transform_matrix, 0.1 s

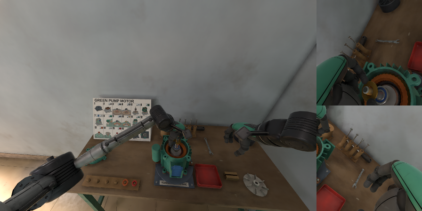R 400 -238 318, 1 -1 -100, 99 13 0, 39, tips 15 20 124, 24 74 126, 6 73 125, -10 40 66, -21 39 59. L 459 -36 239, -7 1 -100, -79 61 6, 16, tips 16 -25 107, 17 -68 108, 6 -45 64, -10 -42 58, -22 -41 52. Base. Camera 98 10 692, 82 9 -57, 11 -99 0
right matrix: -0.130 0.991 0.006 0.400 0.991 0.130 -0.010 -0.238 -0.010 0.005 -1.000 0.318; gripper: 0.039; thumb: 0.015 0.020 0.124; index: 0.024 0.074 0.126; middle: 0.006 0.073 0.125; ring: -0.010 0.040 0.066; little: -0.021 0.039 0.059
left matrix: -0.612 -0.788 -0.067 0.459 -0.790 0.613 0.008 -0.036 0.035 0.058 -0.998 0.239; gripper: 0.016; thumb: 0.016 -0.025 0.107; index: 0.017 -0.068 0.108; middle: 0.006 -0.045 0.064; ring: -0.010 -0.042 0.058; little: -0.022 -0.041 0.052
base: 0.000 0.000 0.000

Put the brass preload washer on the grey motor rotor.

right index: 0.023 0.074 0.126; ring: -0.010 0.040 0.065
left matrix: -0.612 -0.788 -0.067 0.459 -0.790 0.613 0.006 -0.036 0.036 0.057 -0.998 0.234; gripper: 0.001; thumb: 0.017 -0.027 0.105; index: 0.017 -0.064 0.107; ring: -0.011 -0.042 0.058; little: -0.021 -0.040 0.053
base: 0.000 0.000 0.001
